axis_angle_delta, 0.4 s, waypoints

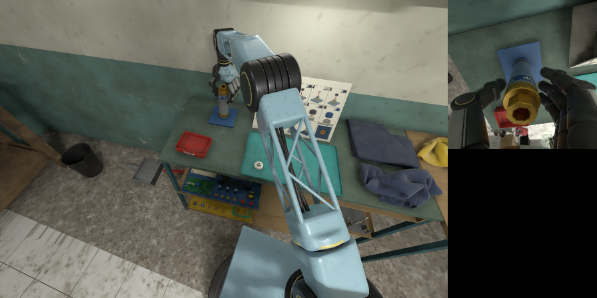R 769 538 160, -1 -1 -100, -10 -99 1, 66, tips 0 -46 176, 30 43 178, 0 43 178, -30 43 178. Camera 8 231 792, 55 22 -81, 37 -93 0

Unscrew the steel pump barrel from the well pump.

position: 0.0 -0.1 -1.3; rotation: 0.40 -0.92 -0.01 0.2; thumb: 0.0 0.1 0.0; index: 0.0 0.0 0.0; middle: 0.0 0.0 0.0; ring: 0.0 0.0 0.0
